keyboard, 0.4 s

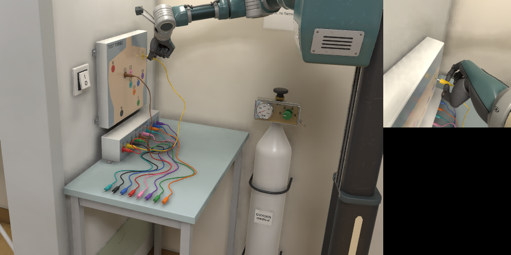R -134 359 1628, -38 92 13, 34 0 94, 0, tips 17 35 106, 20 55 108, 6 45 63, -10 43 56, -22 42 51. Base. Camera 656, 2 36 93, 100 -4 0

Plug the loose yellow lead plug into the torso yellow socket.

> a3 r1 w1
